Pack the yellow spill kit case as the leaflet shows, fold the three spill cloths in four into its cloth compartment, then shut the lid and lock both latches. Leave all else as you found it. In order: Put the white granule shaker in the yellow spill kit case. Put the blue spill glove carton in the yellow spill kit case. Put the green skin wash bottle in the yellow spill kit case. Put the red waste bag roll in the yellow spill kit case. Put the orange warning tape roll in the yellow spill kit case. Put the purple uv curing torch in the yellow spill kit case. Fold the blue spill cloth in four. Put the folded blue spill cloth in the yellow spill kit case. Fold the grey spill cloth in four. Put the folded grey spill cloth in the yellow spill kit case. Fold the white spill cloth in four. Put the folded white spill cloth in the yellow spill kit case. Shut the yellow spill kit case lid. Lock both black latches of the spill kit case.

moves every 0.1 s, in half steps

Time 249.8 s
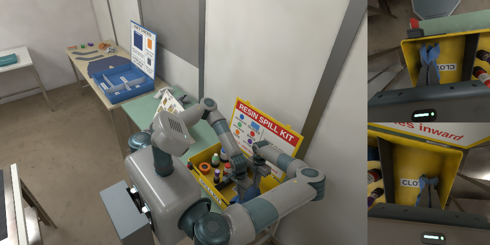C539 R591781451501599484558486419004e610685385 L568781435515599493442514581005e523685510

R500496500
hold
hold
hold
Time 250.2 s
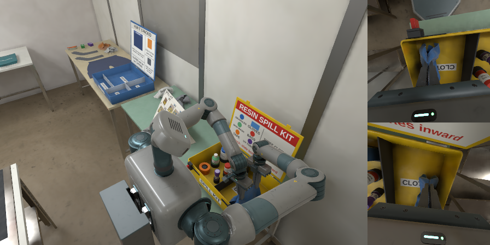C539 R591781451501599484558486419004e610685385 L568781435515599494442514581005e523685510

hold
hold
hold
hold
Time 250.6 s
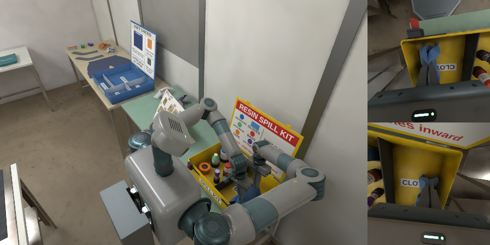C539 R591781451501599484558486419004e610685385 L568781435515599494442514581005e523685510

hold
hold
R501496496499500497500 L499496496498500499500
R505492493495500496500 L502490494497500497500
